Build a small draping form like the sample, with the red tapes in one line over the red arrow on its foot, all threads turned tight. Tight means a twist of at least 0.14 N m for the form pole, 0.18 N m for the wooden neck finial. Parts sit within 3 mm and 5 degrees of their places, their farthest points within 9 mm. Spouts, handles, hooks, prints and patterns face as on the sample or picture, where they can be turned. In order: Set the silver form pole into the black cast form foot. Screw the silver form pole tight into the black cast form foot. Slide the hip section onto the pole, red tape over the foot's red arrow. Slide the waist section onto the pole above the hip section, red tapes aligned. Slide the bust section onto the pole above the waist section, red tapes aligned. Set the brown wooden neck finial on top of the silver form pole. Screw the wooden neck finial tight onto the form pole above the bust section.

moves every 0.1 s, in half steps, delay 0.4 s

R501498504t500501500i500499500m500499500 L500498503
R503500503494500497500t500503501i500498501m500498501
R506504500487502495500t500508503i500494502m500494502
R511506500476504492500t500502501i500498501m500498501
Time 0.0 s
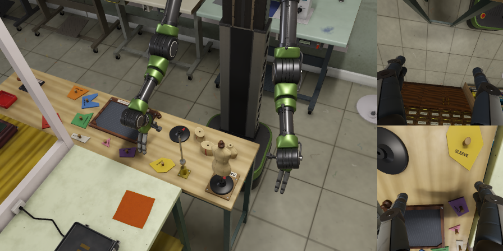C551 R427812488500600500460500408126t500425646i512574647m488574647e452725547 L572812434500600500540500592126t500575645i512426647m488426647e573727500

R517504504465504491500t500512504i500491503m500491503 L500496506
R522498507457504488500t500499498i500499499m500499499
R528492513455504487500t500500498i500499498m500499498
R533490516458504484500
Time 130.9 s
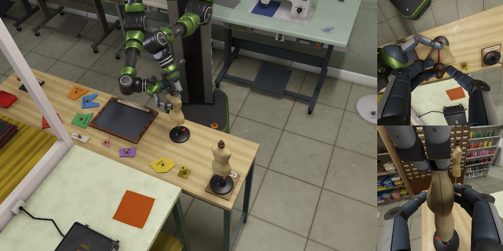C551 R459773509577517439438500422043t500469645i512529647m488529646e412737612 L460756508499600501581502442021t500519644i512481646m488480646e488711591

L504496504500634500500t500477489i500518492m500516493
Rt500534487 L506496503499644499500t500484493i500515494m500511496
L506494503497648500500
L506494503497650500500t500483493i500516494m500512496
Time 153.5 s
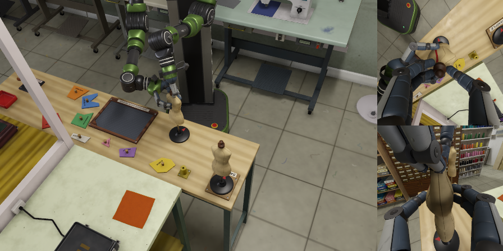C551 R459773509572517432431501428042t500468645i512528646m488528646e413741618 L459757508500600502551502414021t500520644i512482646m488483645e491718595

L506496503499532499500t500489495i500509496m500508497
L504498504500602500500t500478490i500518492m500517494
L504496504500634500500t500483492i500515493m500514495
L504496504499644499500t500489496i500513495m500506499
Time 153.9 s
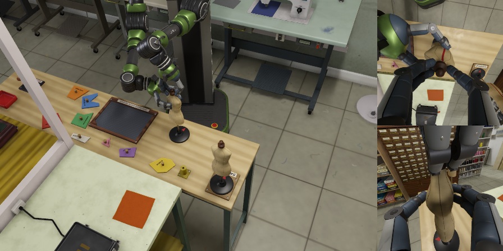C551 R459773509572517432431501428042t500468645i512528646m488528646e413741618 L459757508500600500597501475021t500521646i512483647m488481646e485703587

L506496503497648500500t500487495i500515494m500506498
L504496502497648500500t500484494i500516494m500508498
L506494500496642501500t500487495i500513495m500507497
L506494500496602501500t500496498i500504498m500502499
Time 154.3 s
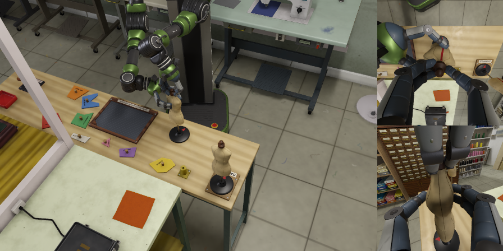C551 R459773509572517432431501427042t500468645i512528646m488528646e413741618 L459757508499600502573502432014t500517644i512485646m488488644e490717594

L506496500496550501500t500501500i500499500m500499500
L506496500499478501500t500502500i500498500m500498500
L504496502500418500500t500503500i500497500m500497500
L501498501500376500500t500503500
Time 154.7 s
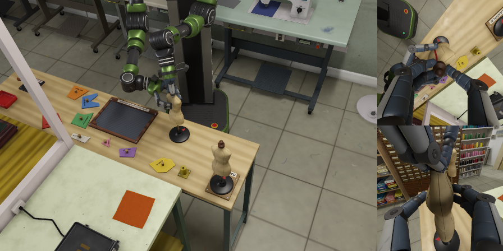C551 R459773509572517432431501427042t500468645i512528646m488528646e413741618 L459757508501600501502501400014t500517644i512484646m488487645e497725600

Rt500535487i500472490m500474492 L500496500499358499500
L500498500497354500500
L500496500499352499500t500499501i500504500m500497501
L503496500499352499500t500498501
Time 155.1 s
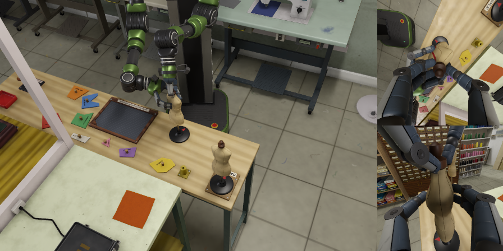C551 R459773509571517432431500428042t500468645i512528646m488528646e413741618 L459757508500600501514501401021t500520644i512482646m488483645e495723598

L503496500497366497500
L506496500497444497500t500497501m500498501
L506496503499532499500t500489496i500509497m500508498
L504498504500602500500t500478490i500518492m500517494
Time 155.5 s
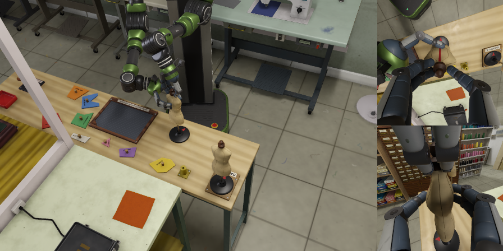C551 R459773509572517432431501428042t500469645i512528646m488528646e413741618 L459757508499600501581502442022t500521645i512482647m488482645e487710591

L504496504500634500500t500481491i500517493m500516495
L504496504499646499500t500487495i500515494m500507498
L504496504497648500500t500486495i500517494m500506498
L504496502497650500500t500484493i500518493m500508497
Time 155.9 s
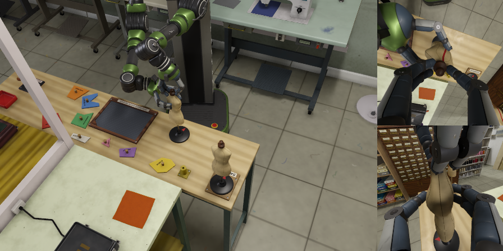C551 R459773509572517432431501427042t500469645i512528646m488528646e413741618 L459757508500600501593501464018t500518645i512484647m488483646e487709590

L504496502496642501500t500487495i500514495m500507498
L504494499496604501500t500495498i500504498m500502499
Lt500501500i500498500m500499500
Lt500502500i500497500m500498500
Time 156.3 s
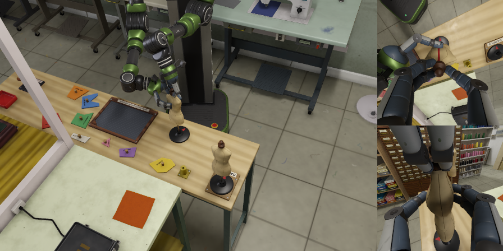C551 R459773509572517432431501427043t500468645i512528646m488528646e413741618 L459757508500600502540502409014t500517644i512484646m488487645e494722598

L504496502t500503500i500497500m500497500
Lt500503500i500497500
hold
Lt500501500m500500499
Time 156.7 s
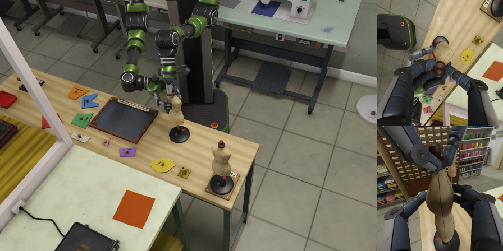C551 R459773509572517432431501427042t500469645i512528646m488528646e413741618 L459756508501600501488501401017t500518644i512483647m488485645e498726600

Lt500499500m500500499
Lt500499500
L501498501500494500500
L501500501500454500500
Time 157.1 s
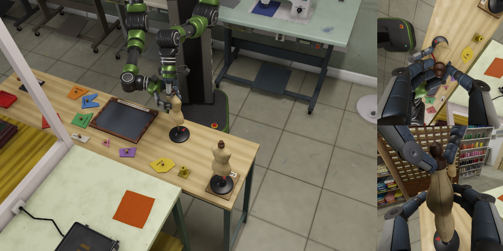C551 R459773509572517432431501428042t500469645i512528646m488528646e413741618 L459756508501600500486500401023t500521644i512480647m488482645e498726600

L501500501500410500500m500501500
L500500503500376500500
L499498501499360499500
L500498500499354499500
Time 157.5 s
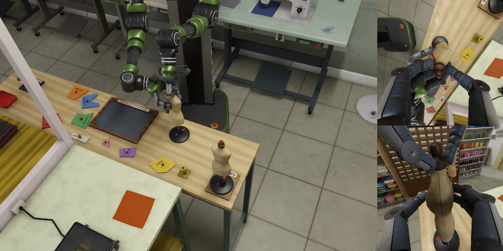C551 R459773509572517432431501428042t500469645i512528646m488528646e413741618 L459756508500600500492500400023t500521644i512480647m488481645e498726600

L500496500497352497500t500498501i500504500m500500502
L501496499497354497500i500505500m500501502
L503496500497366497500t500497501
L504496502499438499500t500497499i500503499m500502500
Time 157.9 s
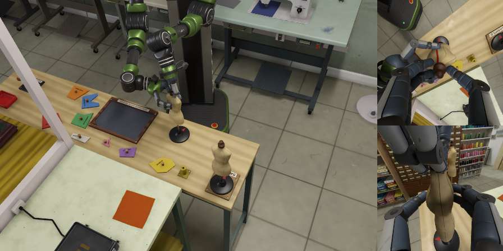C551 R459773509572517432431501428042t500469645i512528646m488528646e413741618 L459757508499600502560502420023t500521644i512480647m488482645e491718595

L506496503499526499500t500484493i500511495m500511496
L504498504500598500500t500474487i500520491m500518492
L504496504500632500500t500479490i500518493m500514494
L504494504499646499500t500480491i500521492m500510496
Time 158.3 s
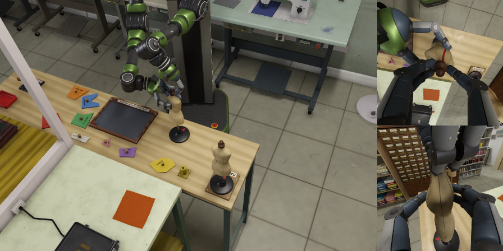C551 R459773509572517432431501428042t500469645i512528646m488528646e413741618 L459757507500600500598500478020t500520646i512483647m488483647e485703587

L506494503497650500500i500522491m500508497
L506496503497650500500i500521491m500507497
L507494502496644501500t500485494i500517493m500505498
L507494502494608500500t500494498i500507498m500501500
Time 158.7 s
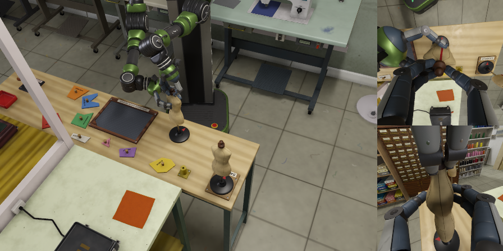C551 R459773510572517432431501427042t500468645i512528646m488528646e413741618 L459757508500600502568502427012t500516644i512483646m488490644e490716594

L507494499496558501500t500501500i500499500m500498500
L507496499497486500500t500502500i500498500m500497500
L506496500500424500500t500503500i500497500m500496500
L504498502499382499500t500503500i500497500m500496500
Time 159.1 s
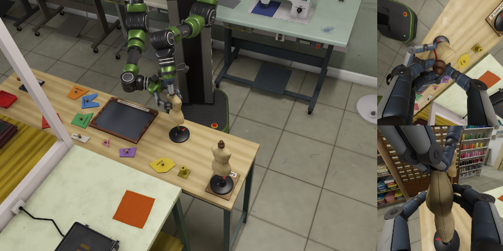C551 R459773509572517432431500427042t500468645i512528646m488528646e413741618 L459757508501600502498502400012t500516644i512483647m488491644e497725599

L503496500497360500500
L501496499496354498500
L501496499497352497500t500500501i500504500m500495502
L501496499499354499500t500498501i500506500
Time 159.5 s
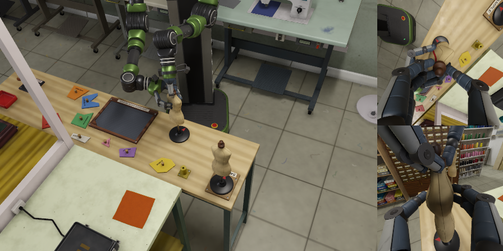C551 R459773509571517432431500428042t500468645i512528646m488528646e413741618 L459757508500600502522502402021t500520644i512480647m488485644e495723598

L503496500499362499500
L504496502499430499500t500496501
L506496503499518499500t500492497i500507497m500506498
L504498504499592499500t500480491i500516493m500516495
